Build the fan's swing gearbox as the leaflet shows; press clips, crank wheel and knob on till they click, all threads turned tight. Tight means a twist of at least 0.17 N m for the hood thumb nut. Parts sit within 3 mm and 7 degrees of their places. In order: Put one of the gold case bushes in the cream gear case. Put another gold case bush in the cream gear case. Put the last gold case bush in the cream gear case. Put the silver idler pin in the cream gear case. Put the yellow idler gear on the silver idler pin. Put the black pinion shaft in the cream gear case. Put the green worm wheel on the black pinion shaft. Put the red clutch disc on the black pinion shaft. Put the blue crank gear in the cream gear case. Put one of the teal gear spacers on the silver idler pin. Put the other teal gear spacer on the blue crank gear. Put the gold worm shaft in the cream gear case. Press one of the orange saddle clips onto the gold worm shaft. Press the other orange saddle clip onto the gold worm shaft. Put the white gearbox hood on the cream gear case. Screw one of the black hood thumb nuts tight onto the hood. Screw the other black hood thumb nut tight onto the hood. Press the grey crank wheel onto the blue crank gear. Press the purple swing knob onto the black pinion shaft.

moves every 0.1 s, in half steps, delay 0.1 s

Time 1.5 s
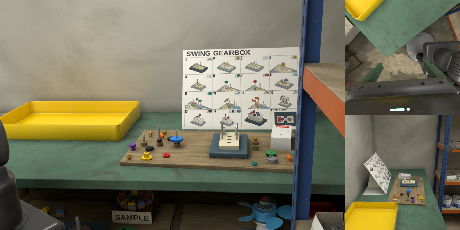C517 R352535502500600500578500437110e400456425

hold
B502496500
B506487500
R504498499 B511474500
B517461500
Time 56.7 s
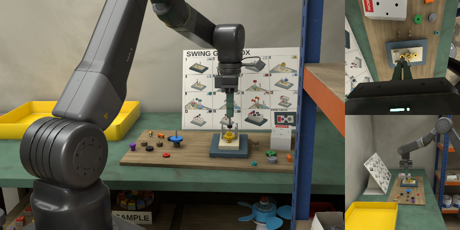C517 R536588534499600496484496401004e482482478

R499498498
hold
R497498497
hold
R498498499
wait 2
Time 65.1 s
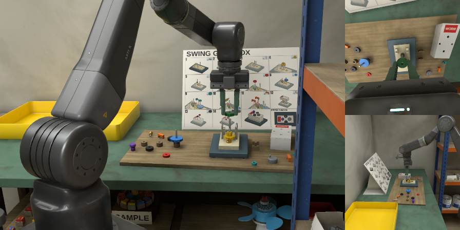C517 R536586534500600500599500483026e481480476

hold
R501508496
R499518496
R499520496
R499514498
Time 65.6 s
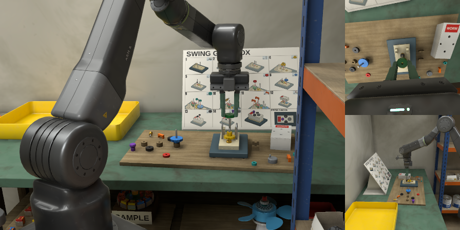C517 R536588533500600500599500483026e481481476

hold
hold
hold
hold
R498516499
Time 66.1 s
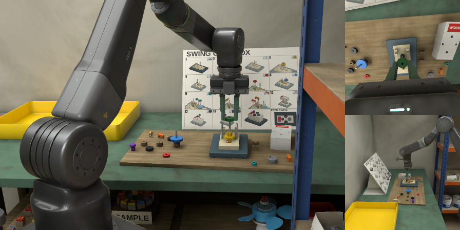C517 R536590533500600500599500483026e482481477

R498532499
R501538498
R501534498
R499526498
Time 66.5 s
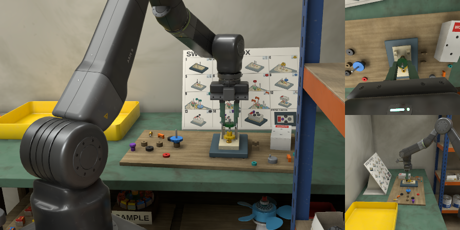C517 R536596533500600500599500483026e483484479

R498516499
R499508498
hold
hold
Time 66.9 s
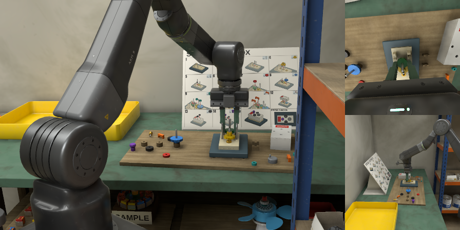C517 R536599533500600500599500483026e484485480

R499500498500498500510
R499500498500498500507
R498500499500500500500
hold
hold
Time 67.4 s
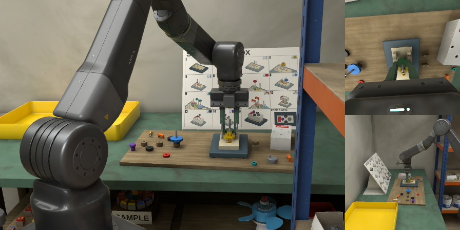C517 R536600533500600500599500484036e484485480

R501498498
R501486498
R501464498
R497440497
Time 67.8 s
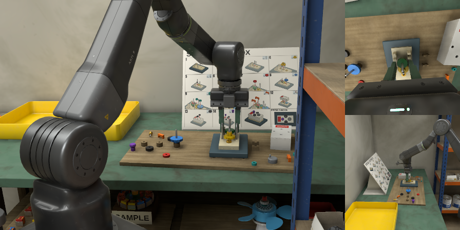C517 R536598533500600500599500484033e483484479

R491424495
R478432491
R457456485500498500500
R437488479
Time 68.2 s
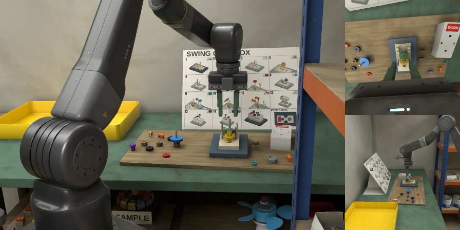C517 R532584532500600500599500484033e477477473

R423518472500498500500
R415538470500498500500
R412542467500496500500
R414542467
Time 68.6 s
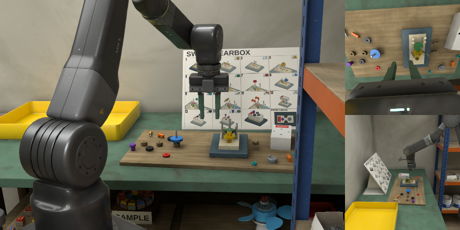C517 R516589526501600500599500485033e469472469

R413542469499498502500
R417542470499498502500
R423538472500498500500
R435532474500498500500
